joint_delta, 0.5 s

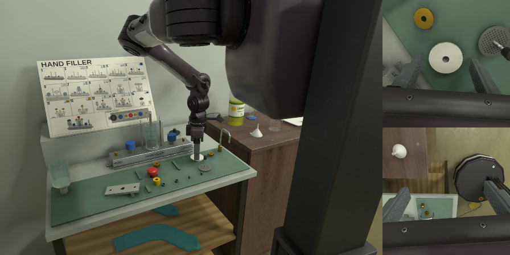R joints 152 58 -147 115 -78 26 -151, 420 -333 362, -1 0 -100, -96 -26 1, 110. L joints 82 16 -122 83 -55 -4 47, 455 77 43, 0 0 -100, -93 36 1, 70. Torso joints 843. Camera -404 382 531, 88 -28 -39, -31 -95 1

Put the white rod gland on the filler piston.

L479491493474516495488500
